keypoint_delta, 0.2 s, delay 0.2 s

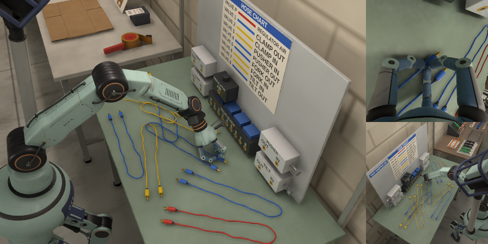R 139 1097 922, 48 81 -34, -16 -30 -94, 10, tips 0 -13 132, 12 7 131, -10 6 132. Base. Camera 1105, 0 70 72, 100 0 0

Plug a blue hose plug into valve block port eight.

R490499507522474474523478493t500504498i497499500m504497497 B500500500
